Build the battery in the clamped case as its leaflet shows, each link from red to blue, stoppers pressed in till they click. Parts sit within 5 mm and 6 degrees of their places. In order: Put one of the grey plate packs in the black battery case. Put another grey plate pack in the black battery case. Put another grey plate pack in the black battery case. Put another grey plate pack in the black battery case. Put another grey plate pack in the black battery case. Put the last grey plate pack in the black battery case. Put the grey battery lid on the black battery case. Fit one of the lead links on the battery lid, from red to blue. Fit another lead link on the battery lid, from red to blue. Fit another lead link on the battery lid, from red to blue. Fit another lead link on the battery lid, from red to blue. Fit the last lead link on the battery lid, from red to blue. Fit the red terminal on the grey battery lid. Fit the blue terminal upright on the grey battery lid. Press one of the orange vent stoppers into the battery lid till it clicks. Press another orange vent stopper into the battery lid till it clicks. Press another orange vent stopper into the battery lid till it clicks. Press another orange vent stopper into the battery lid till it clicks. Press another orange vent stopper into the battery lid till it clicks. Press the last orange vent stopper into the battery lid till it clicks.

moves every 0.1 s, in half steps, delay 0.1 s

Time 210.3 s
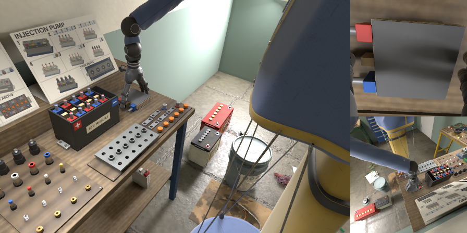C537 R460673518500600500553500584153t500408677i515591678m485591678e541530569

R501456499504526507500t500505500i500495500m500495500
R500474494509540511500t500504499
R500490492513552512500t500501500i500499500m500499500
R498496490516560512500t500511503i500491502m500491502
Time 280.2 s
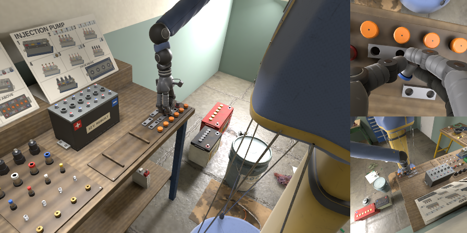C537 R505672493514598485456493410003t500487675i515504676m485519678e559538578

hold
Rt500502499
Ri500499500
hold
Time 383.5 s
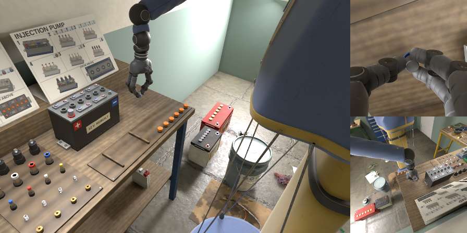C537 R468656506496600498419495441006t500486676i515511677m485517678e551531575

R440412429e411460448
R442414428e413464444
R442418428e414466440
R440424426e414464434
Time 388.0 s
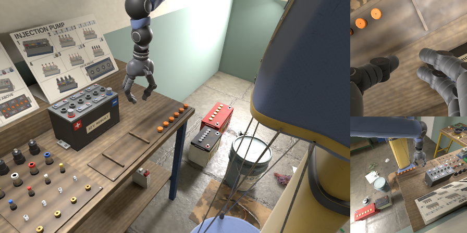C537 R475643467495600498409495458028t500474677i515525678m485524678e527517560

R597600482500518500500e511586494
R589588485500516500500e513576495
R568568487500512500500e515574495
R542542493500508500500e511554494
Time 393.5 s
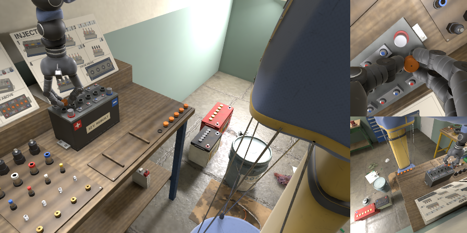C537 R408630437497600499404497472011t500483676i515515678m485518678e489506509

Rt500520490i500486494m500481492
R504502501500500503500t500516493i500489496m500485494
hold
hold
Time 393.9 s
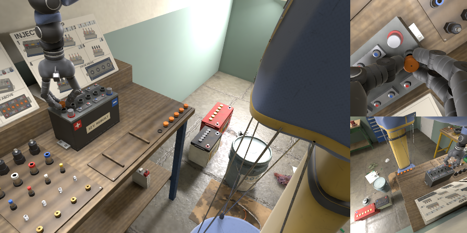C537 R407631437496600499404496472011t500483676i515515678m485518678e488508508

R504504501
R504508501
R504512501
R504516501
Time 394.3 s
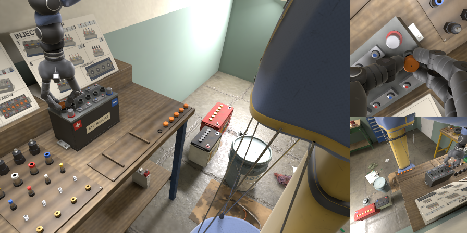C537 R407632437496600499404495472011t500483676i515515678m485518678e488508508

R504516501
R504512501
R504506501
hold
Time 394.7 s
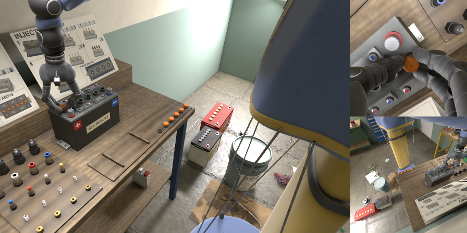C537 R407635437496600499404496472011t500483676i515515678m485518678e488510508

hold
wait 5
R504504501t500520491i500486494m500481492
R504508501t500521491i500485494m500480492
R504510501t500521490
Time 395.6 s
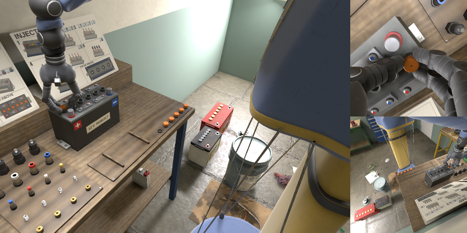C537 R407636437495600499404495472011t500483676i515515677m485518678e488511508

R504512501t500524488i500483492m500478490
Rt500527486i500480491m500476489
Rt500530484i500478490m500474488
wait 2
R504506501t500516493i500489496m500486495
R503504503t500499500i500499500m500499500
R503502503t500498500i500501500m500501500
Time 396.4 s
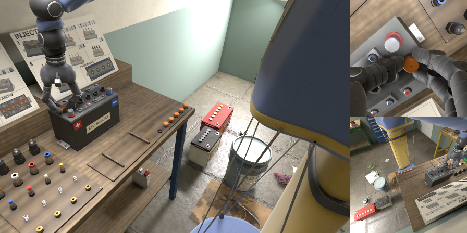C537 R407636437495600499404495472011t500483676i515515677m485517678e488511508

R503500503t500498500i500503500m500503500
R504498501t500498500i500504500m500504500
R504496501e491500472
R504484501t500499500i500502500
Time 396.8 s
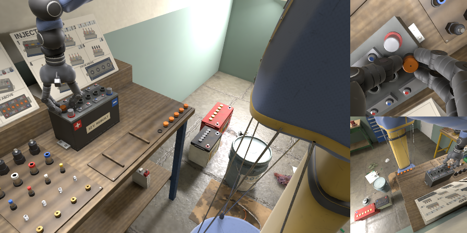C537 R406636437496600499404495472017t500479676i515518677m485520678e488511508

R513468504t500497500i500504500m500502500
R541454515500502500500t500496500i500504500m500502500
R576452528i500504500m500502500
R604460542500502500500t500498500
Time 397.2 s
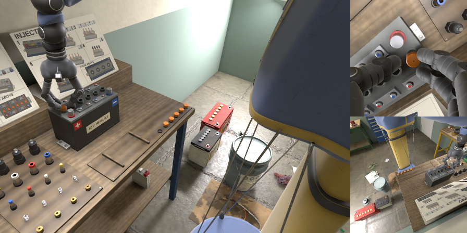C537 R410630438495600499404495472024t500477676i515522677m485523678e490506512

R620474545499502499500e540486574
R624496547499502499500t500499500
R621516544500502497500
R617540543500502497500
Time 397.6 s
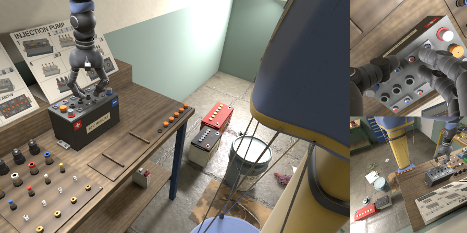C537 R432624447494600499404494473027t500475676i515524677m485524678e500501531

R614550543500502497500e536536552
R617564543500502497500e538542547
R615570541500502497500e538546544
R615572541
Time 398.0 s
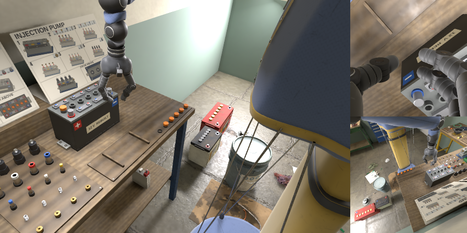C537 R456634455495600499403494475028t500474676i515524677m485524678e511508545

R614574543499504499500
R614574543
R614574543e549552539
R611574540501502499500
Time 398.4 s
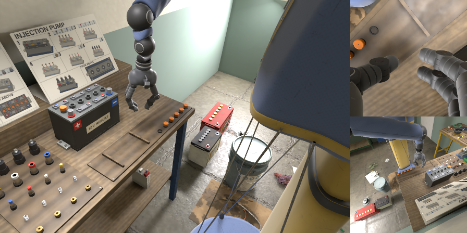C537 R479649464495600499403495477028t500474676i515524677m485524678e523519557

R610572539
R590558531500502500500
R564540526
R533520512
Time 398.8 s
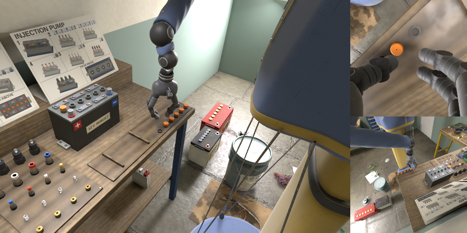C537 R500663472495600499403495478028t500474676i515524677m485524678e535529565

R513508504
hold
hold
hold
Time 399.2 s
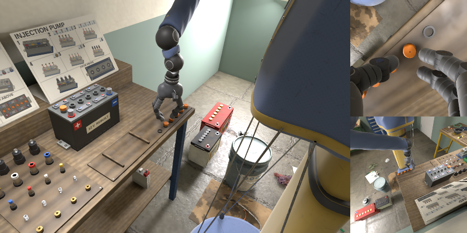C537 R504666473495600499402495478028t500474676i515524677m485524678e538531567

R506508497
R505520491
R504532490
R503536491
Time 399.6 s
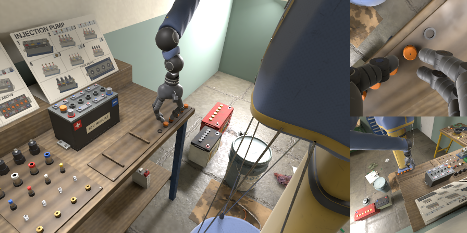C537 R504668472495600499402495478028t500474676i515524677m485524678e538532566

R504532496500500500500
R504522498
R503512500500500500500
R503504500
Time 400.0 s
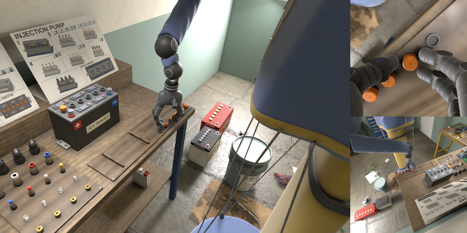C537 R504674471496600499402496479028t500474676i515524677m485524678e537537565

hold
Rt500503500i500497500m500496500
Rt500504500m500495500
Rt500504500i500496500
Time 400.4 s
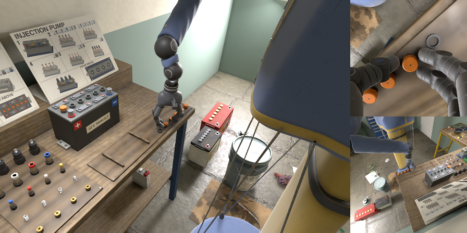C537 R504674471496600499402496478025t500476676i515523677m485523678e537538564

Rt500504500i500496500m500495500
Rt500504500m500495500
Rt500504500i500496500m500495500
Rt500499500m500501500
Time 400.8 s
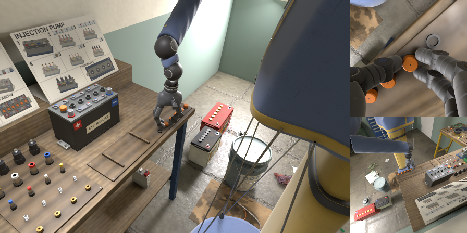C537 R504674471496600499402496478016t500480677i515519678m485518678e537538564

Ri500496501m500501500
Rt500504499i500499500m500496499
Rt500509497i500497498m500492497
Rt500510497i500497498
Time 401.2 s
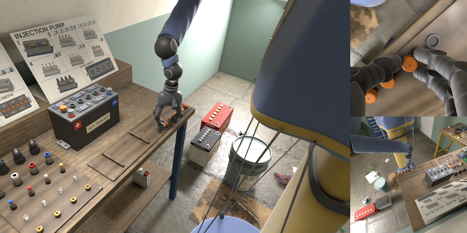C537 R504674471496600499402496478015t500480676i515517678m485518678e537538565

Ri500496498m500492497
hold
hold
R503492500t500512495i500492497m500488496
R500480500500498500500t500517493i500489496m500484494
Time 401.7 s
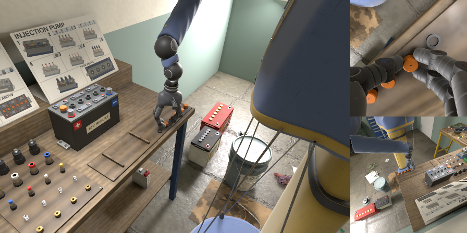C537 R504674471496600499402496478013t500482676i515516677m485517678e537538565

R489458497500488500500t500518493i500489496m500483494
R474444495500476500500t500518492i500488495
R453438488500458500500t500519491i500487495m500482493e456444480
R436444483500444500500t500520490i500486494m500481492e444442469
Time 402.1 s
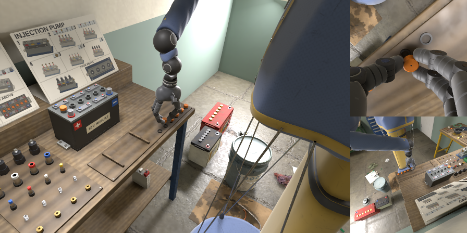C537 R502667470496600499405496470011t500483676i515516677m485517678e535532565

R425446480500436500500t500522490i500485494m500480492e440442462
R425448480499434499500t500521490e444446460
R425446483499432499500e448446462
R427446483500432500500e450448460
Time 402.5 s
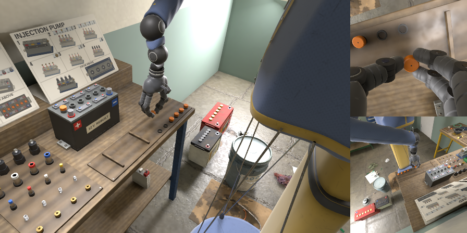C537 R487655466497600497426496433011t500483676i515516677m485517678e526520559

R426448482499432501500e450452454
R425448480499434501500e447448449
R425448480499434501500
R425446480500434500500
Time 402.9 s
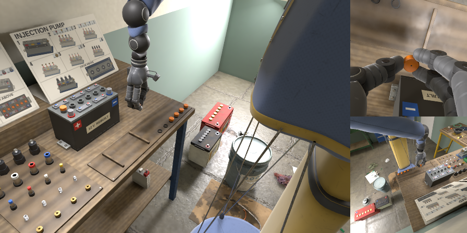C537 R471644462499600496467496406011t500483676i515516677m485517678e518508552

R426446482500432500500
R427450480499432501500e451450436
R426454482499434501500
R425458480499434501500
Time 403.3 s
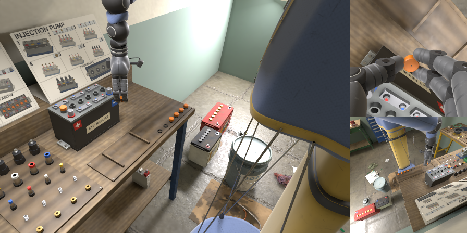C537 R455633458501600496515496401011t500483676i515516677m485517678e510496543

R423464479500432503500
R422472480500432503500e447470416
R422484480501434501500e443476404
R419494481501434501500e443484398
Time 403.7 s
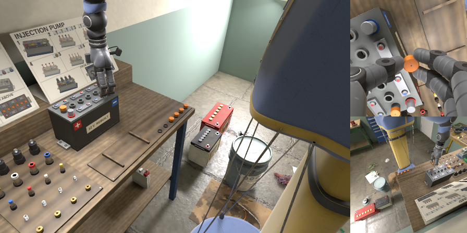C537 R439626453503600496559495420011t500483676i515516677m485517678e502487530

R419506478499432501500
R419514478499432501500
R422522480500436503500
R430526480500444503500
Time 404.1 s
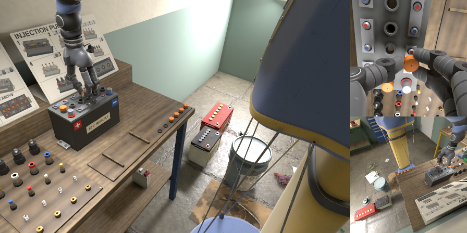C537 R421626449505600498590495457011t500483676i515516677m485517678e492484513

R453524488500462503500
R476520493500478503500t500521491m500479491e476538450
R494512500e485536472
hold
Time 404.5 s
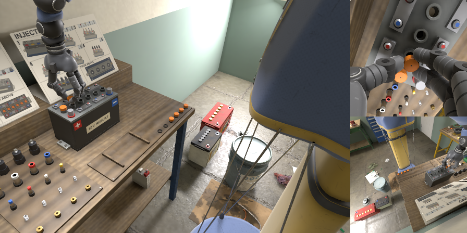C537 R409631446505600499599495485011t500483676i515516677m485517678e487486500

R504500501500500503500
hold
R504502501
R506504503
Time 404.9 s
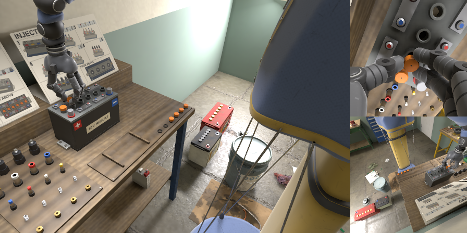C537 R409632446504600499599496487011t500483676i515516677m485517678e487487501

R507508504497500500500
R509512503
R507516504497500500500
R504516501
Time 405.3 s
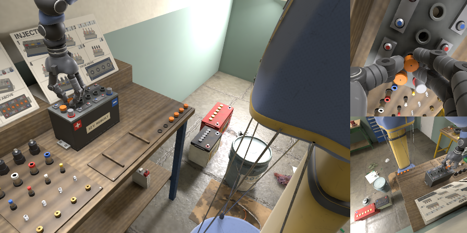C537 R410633446504600498599496487011t500483676i515516677m485517678e487489502

R504512501
R504506501
R504502501
hold
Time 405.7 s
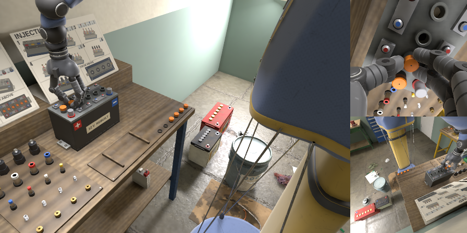C537 R410636446504600498599496487011t500483676i515516677m485517678e487490502

hold
R504504501t500524488i500482492m500476489
R504510501t500527486i500479491m500473487
R504512501t500528485
R504514501
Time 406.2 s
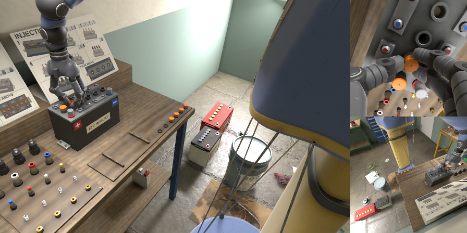C537 R410636446504600497599496487010t500483676i515515677m485516678e487491502

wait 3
R504508501t500514494i500489496m500486495
R504506501t500499500i500499500m500499500
R504504501t500499500i500501500m500501500
R504500501t500498500i500503500m500502500
Rt500498500i500503500m500503500
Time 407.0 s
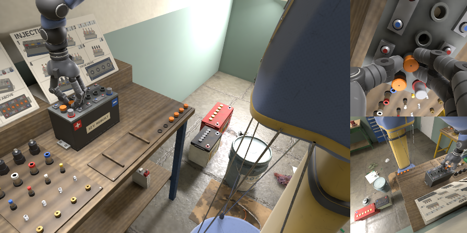C537 R410636446504600497599496487014t500481676i515516677m485518678e487491502

R507498501
R509484503
R514468505t500497500i500503500m500504500
R541456515t500496500i500504501
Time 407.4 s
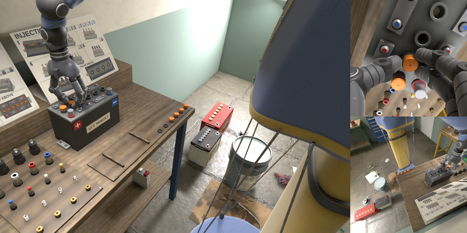C537 R411635446504600498599496487019t500479676i515519677m485521678e487490503

R576452525t500496501i500504501
R603458537i500503501e531464554
R618474541500502497500m500501500e534470557
R624494541500504497500
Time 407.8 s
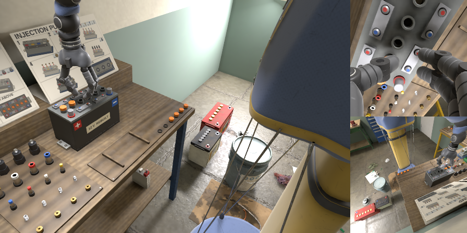C537 R424626450503600498599497487027t500475677i515523678m485524678e494481515

R622514540i500501500
R620538540500502497500
R617552540500502497500
R615564539
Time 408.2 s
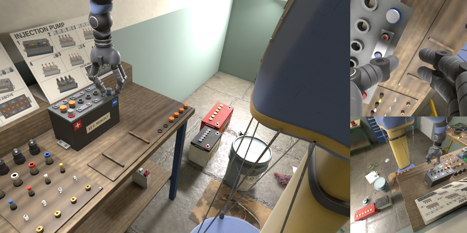C537 R448628458503600498599497485028t500474677i515524678m485524678e504479531

R614568537501502499500e527576553
R615572539501504499500e529586553
R617574540
R614572537501502499500
